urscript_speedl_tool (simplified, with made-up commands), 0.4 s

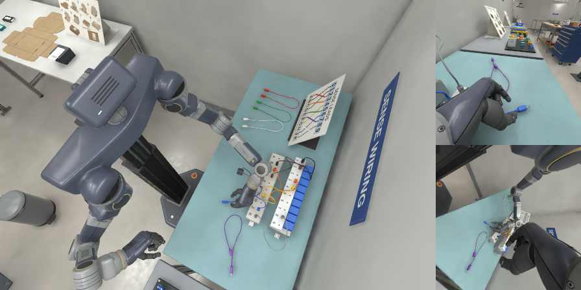R -307 874 39, 55 82 -16, 27 0 96, 14, tips 15 26 124, 15 68 125, 6 43 74, -10 40 66, -22 39 59. L -66 1173 265, -64 77 4, 6 0 100, 14, tips 15 -26 124, 15 -67 126, 6 -43 74, -10 -40 66, -21 -39 60. Base. Camera 1222, -11 89 44, 99 12 0

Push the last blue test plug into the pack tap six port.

right: speedl(in_tool([0.000, 0.000, 0.000, 0.00, 0.00, 0.00]), a=5)
right: rq_move(217)
right: set_thumb([0.000, 0.000, 0.000])
right: set_index([0.000, 0.000, 0.000])
right: set_middle([0.000, 0.000, 0.000])
right: set_ring([0.000, 0.000, 0.000])
right: set_little([0.000, 0.000, 0.000])
left: speedl(in_tool([0.014, 0.000, 0.020, 0.00, 0.00, -0.01]), a=5)
left: rq_move(217)
left: set_thumb([0.000, 0.000, 0.000])
left: set_index([0.000, 0.000, 0.000])
left: set_middle([0.000, 0.000, 0.000])
left: set_ring([0.000, 0.000, 0.000])
left: set_little([0.000, 0.000, 0.000])
set_base([0.000, 0.000, 0.000])
